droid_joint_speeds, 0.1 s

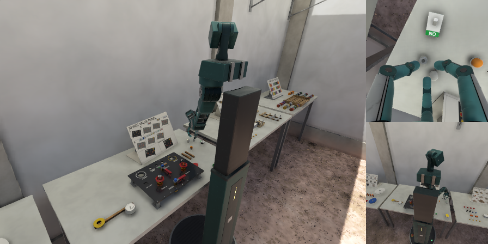R joints 34 28 62 -32 -65 -123, 464 -324 59, 0 0 -100, -12 99 0, 34, tips 0 -26 153, 22 13 152, -21 12 152. Torso joints 796. Base. Camera -559 831 899, 65 -64 -42, -69 -72 4

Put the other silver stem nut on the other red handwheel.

[0.03, 0.02, -0.02, 0.01, 0.03, -0.02, 0.77, 0.000, 0.000, 0.000, 0.000, 0.000, 0.000, 0.000, 0.000, 0.000, 0.000, 0.000, 0.000, 0.00]
